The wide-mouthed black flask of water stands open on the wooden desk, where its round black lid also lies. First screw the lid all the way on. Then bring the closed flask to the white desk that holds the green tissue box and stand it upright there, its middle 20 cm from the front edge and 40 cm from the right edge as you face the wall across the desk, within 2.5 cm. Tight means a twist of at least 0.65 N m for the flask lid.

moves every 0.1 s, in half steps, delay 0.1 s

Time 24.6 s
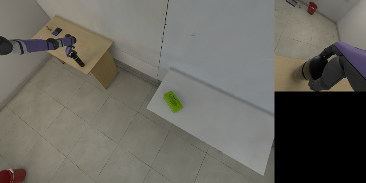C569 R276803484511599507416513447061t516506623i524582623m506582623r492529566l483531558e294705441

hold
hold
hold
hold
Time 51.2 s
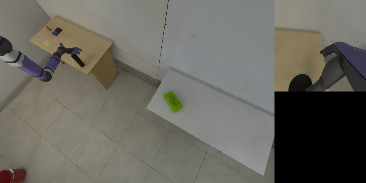C569 R292791485465589528583516553093t515490622i524603619m506605623r491531578l481532570e275730375

R495464468534506534500
R495468474540506538500
R494472479546508540500
R494470482549508543500
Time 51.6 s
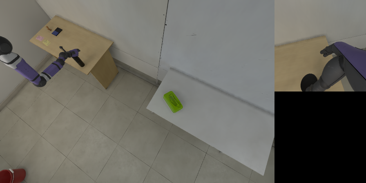C569 R290782480447567552581522554093t515490622i524603619m506605623r491531578l481532570e267728362

R492462483547508544500
R491454482546508545500
R489448476546508545500
R492446473542508541500
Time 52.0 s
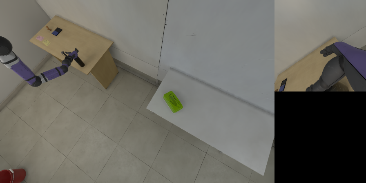C569 R288772477436527572577528558093t515490622i524603619m506605623r491531578l481532570e257726363

R496448475536506536500
R498460481527504527500
R499474488518502519500
R499486493510502510500
